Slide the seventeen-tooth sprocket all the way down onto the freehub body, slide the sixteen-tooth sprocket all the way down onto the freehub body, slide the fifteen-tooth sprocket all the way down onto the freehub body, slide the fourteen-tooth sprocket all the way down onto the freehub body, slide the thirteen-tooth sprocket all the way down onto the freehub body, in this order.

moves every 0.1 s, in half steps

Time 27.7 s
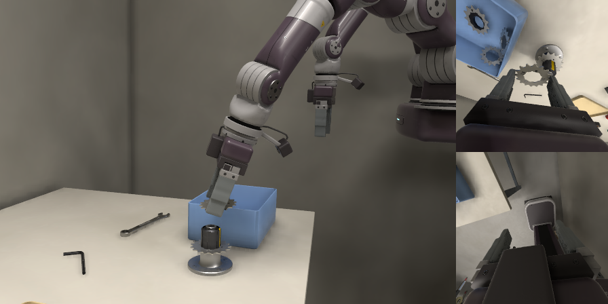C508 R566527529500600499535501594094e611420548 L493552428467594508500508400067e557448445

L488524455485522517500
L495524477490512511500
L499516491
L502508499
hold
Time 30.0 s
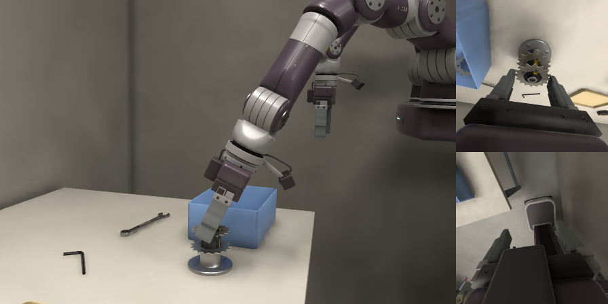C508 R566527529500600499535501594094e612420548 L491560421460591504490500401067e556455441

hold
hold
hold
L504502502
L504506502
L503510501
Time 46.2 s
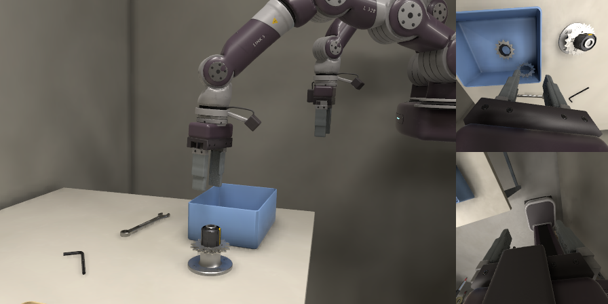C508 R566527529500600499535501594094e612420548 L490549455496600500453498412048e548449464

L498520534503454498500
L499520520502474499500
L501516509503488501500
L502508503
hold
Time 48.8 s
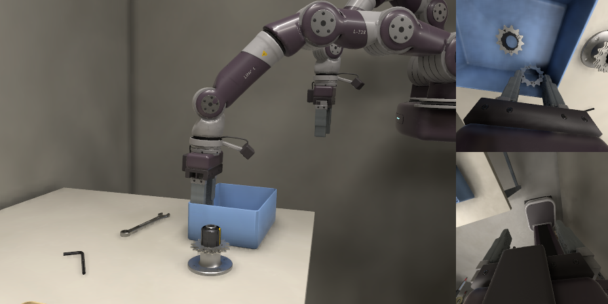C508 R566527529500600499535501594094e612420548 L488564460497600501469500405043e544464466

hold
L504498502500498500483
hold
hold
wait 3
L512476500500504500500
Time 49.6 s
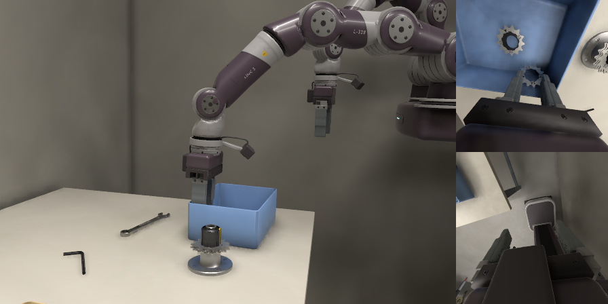C508 R566527529500600499535501594094e612420548 L488564460497600501470500405037e544464466

L522452498497508499500
L533426495490518499500
L541414493482532498500
L537420476470546493500
L528438458460556490500
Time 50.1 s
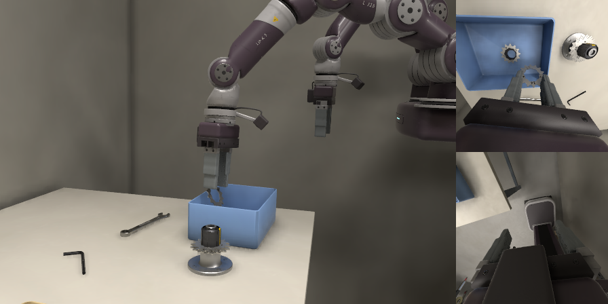C508 R566527529500600499535501594094e612420548 L495548457497599489448489415037e549445469

L517462446452560488500
L507482441448560486500
L501494440446562483500
L500500441445560481500
L497504444443560482500
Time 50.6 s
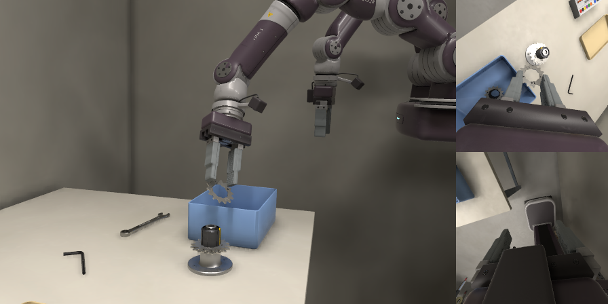C508 R566527529500600499535501594094e612420548 L498544441493586450410473466037e550444473

L495508448443560482500
L495512451442562480500
L494516454444560479500
L493520459448556482500
L492526465454550484500
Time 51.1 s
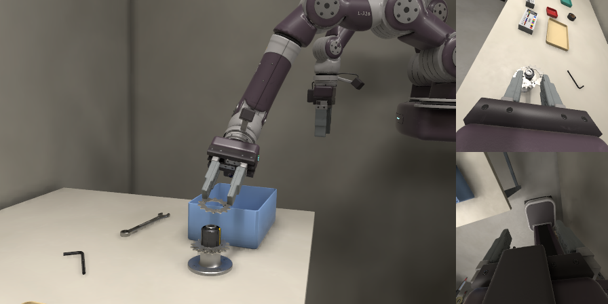C508 R566527529500600499535501594094e612420548 L496548428471557423405489528037e548455474

L493530478468536492500
L498526489483520496500
L501516497492508498500
L501510502
hold
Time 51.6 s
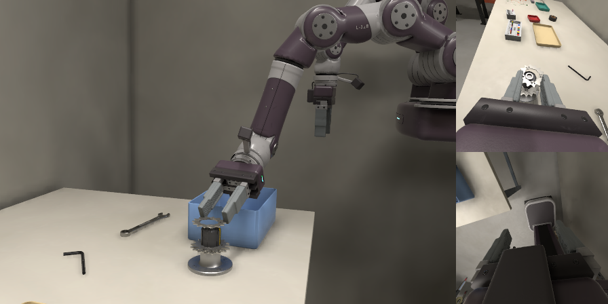C508 R566527529500600499535501594094e612420548 L495555424460547421411500545037e547464472

hold
hold
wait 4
L508502497
L511506495
L509506496
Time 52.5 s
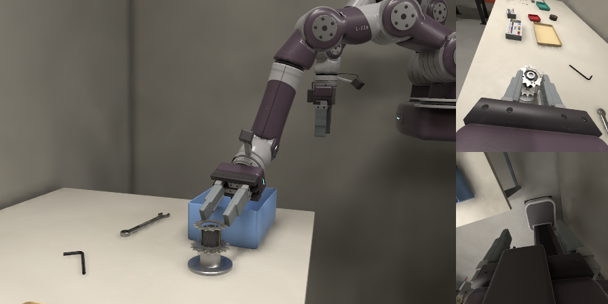C508 R566527529500600499535501594094e612420548 L496556424460547421411500545037e547465472

L504504500
hold
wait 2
L503500501
hold
hold
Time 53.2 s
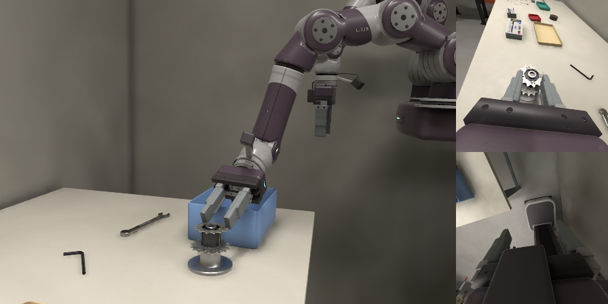C508 R566527529500600499535501594094e612420548 L496557424460546421411500545037e546466472

L503500501500498500510
hold
L503498501500500500520
hold
hold
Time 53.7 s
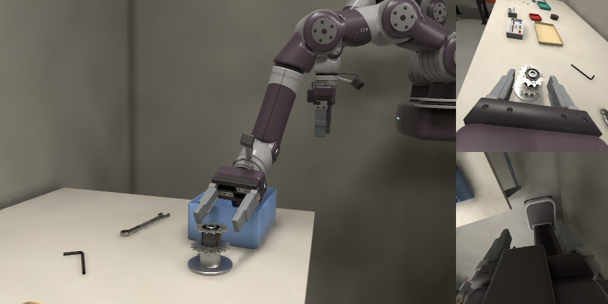C508 R566527529500600499535501594094e612420548 L496557423460547421411500545067e546467472

hold
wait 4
L499496498511496498503
L498496494524492496500
L498496489536484493500
L499500487547478488500
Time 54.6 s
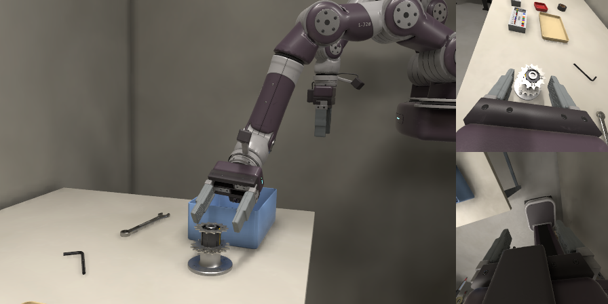C508 R566527529500600499535501594094e612420548 L495557422467559427408496538070e547461469

L497500485555472486500
L496502486557470485500
L495504489555470486500
L500506493549470487500
L502506496538476489500
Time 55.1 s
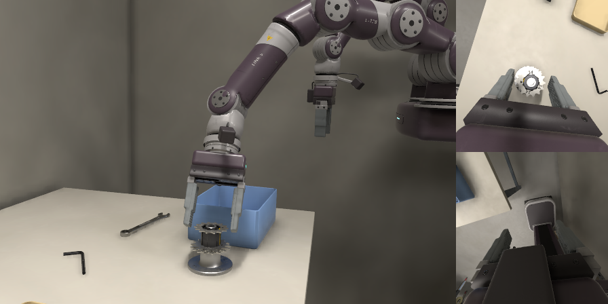C508 R566527529500600499535501594094e612420548 L493558419493590458401496509070e547458456

L504506500526482493500
L506502501514490496500
hold
hold
hold
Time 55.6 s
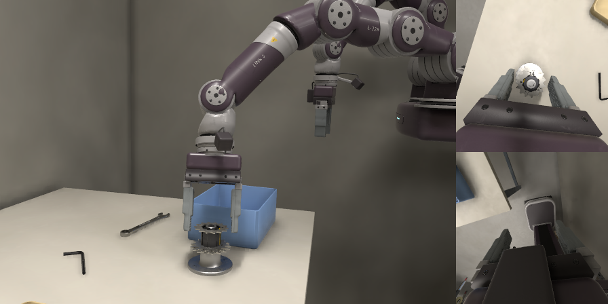C508 R566527529500600499535501594094e612420548 L494559419499595469400499501070e547462453

hold
L504496502
hold
L502494503
hold
L503496501500500500478
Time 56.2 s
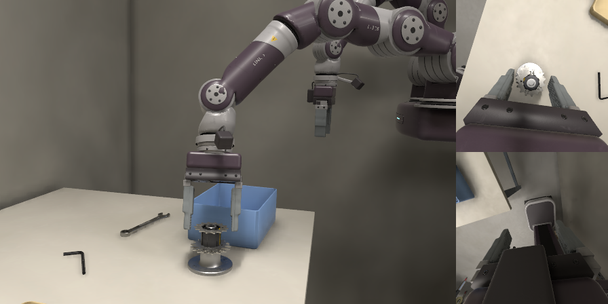C508 R566527529500600499535501594094e612420548 L494559419499595469400499501070e547461453

L503498501
hold
hold
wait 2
L503494501500502500500
L503490501500506500500
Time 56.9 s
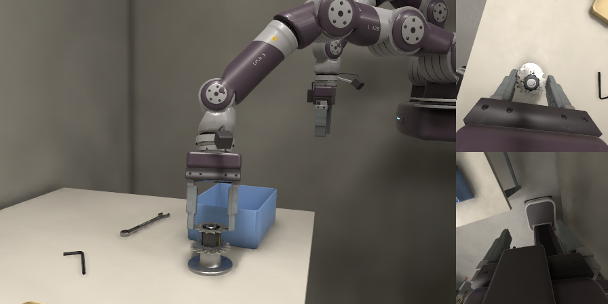C508 R566527529500600499535501594094e612420548 L494559419499595469400500502059e547461453

L501490502502518499500
L501494502502528496500
L501496502501528497500
L501496502500520500500
L504498502500512500500
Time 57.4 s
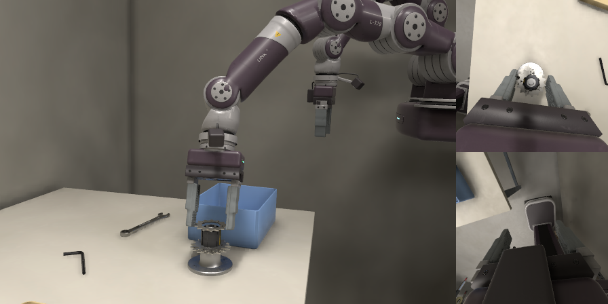C508 R566527529500600499535501594094e612420548 L493558419494595470402501522059e547458453

L504498502500506500500
hold
L503496501500502500500
hold
hold
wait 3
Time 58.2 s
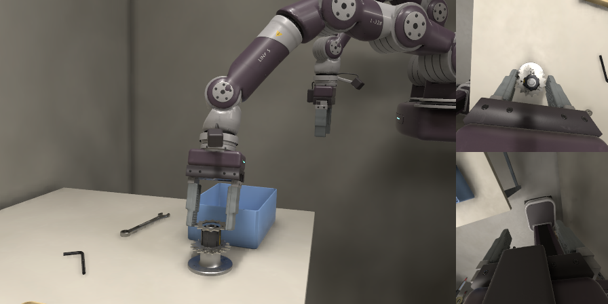C508 R566527529500600499535501594094e612420548 L493558419494595471403501524059e548458452

L501498502502502499500
L501500502502504499500
L503502501
L503504501
L503504501
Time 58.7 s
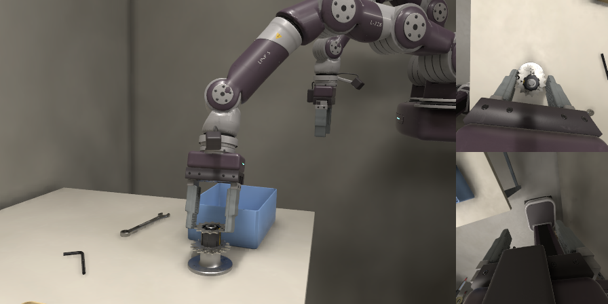C508 R566527529500600499535501594094e612420548 L493559419494596472404502526059e547459452

L503502501
L503502501500498500500
L503502501500496500500
L503502501500494500500
L503500501
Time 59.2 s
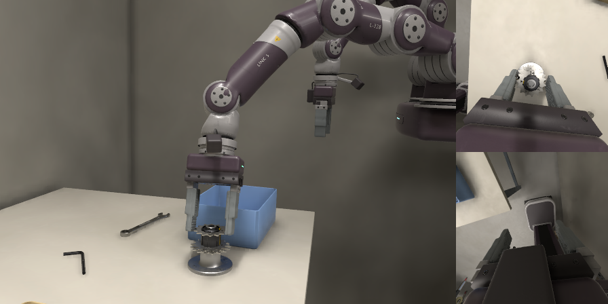C508 R566527529500600499535501594094e612420548 L493560419495596471403502523059e547460452

hold
L503498501498502501500
L503500501
hold
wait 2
L504500502
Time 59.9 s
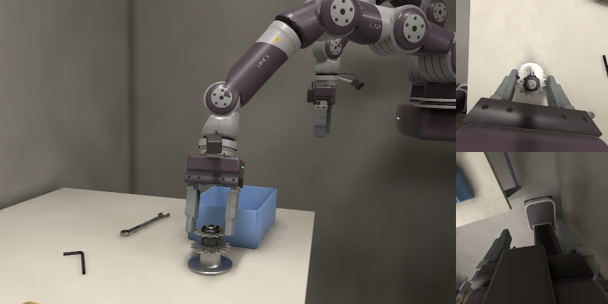C508 R566527529500600499535501594094e612420548 L493561419494596471403502524059e547460452

L504504502
L503510501
L503512501
L503510501
L504508502500500500500
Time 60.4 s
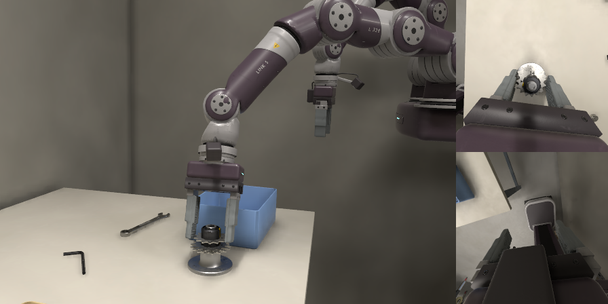C508 R566527529500600499535501594094e612420548 L493564419494596471403502524059e547463452

L504504502
L503502501
hold
hold
hold
L503496501500500500506
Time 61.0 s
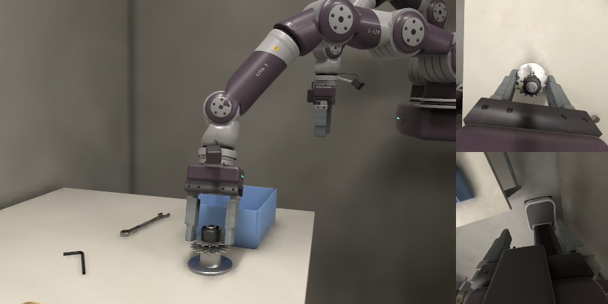C508 R566527529500600499535501594094e612420548 L493565419494596471403502524059e547464452

hold
L504494502500500500510
L504488502500500500505
L502484499
L500484496
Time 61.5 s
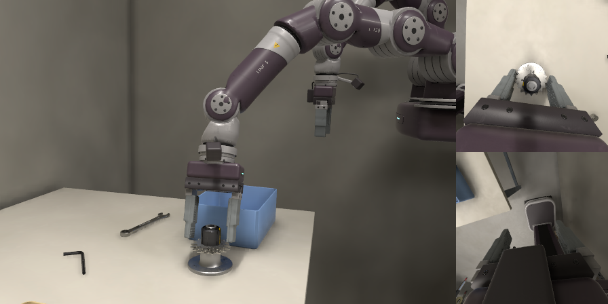C508 R566527529500600499535501594094e612420548 L493563419495596471403502524064e547463452

L501488494
hold
L503498501500500500477
L503502501
L503504501
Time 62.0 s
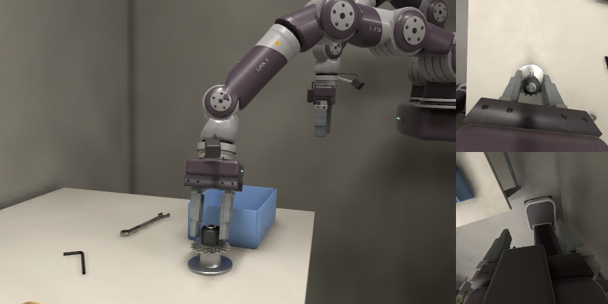C508 R566527529500600499535501594094e612420548 L493562418495596471403502524041e547463452

L503506501
L503508501
L503508501
L503506501
hold
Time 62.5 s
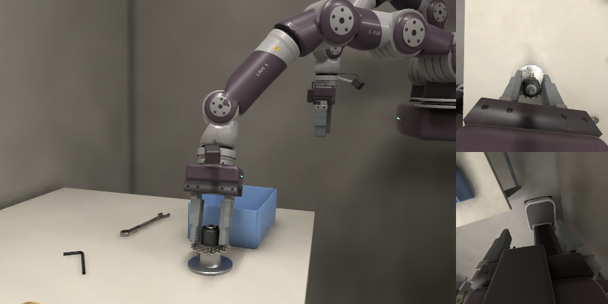C508 R566527529500600499535501594094e612420548 L493564418495596471403502524041e547465451

L504500502
hold
hold
hold
L505480504
L505460508
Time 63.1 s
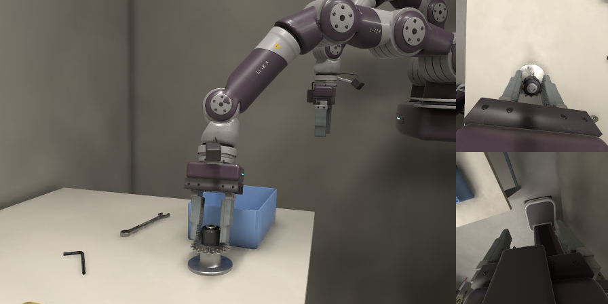C508 R566527529500600499535500594094e612420548 L493562418495596471403502524041e547463452

L507442522501498502500
L513438542503494501500
L518450569506492498500
L522470593508490497510
L525492608509488499500
